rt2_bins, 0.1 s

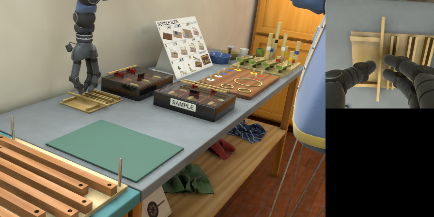R 929 -123 64, -1 0 -100, -21 -98 1, 13, tips 0 -18 177, 15 17 178, -15 17 179. Camera 197 1079 520, 30 -89 -35, -93 -35 8

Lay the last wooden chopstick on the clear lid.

0 127 128 121 128 128 128 251 128 128 128 128 128 128 128 127 128
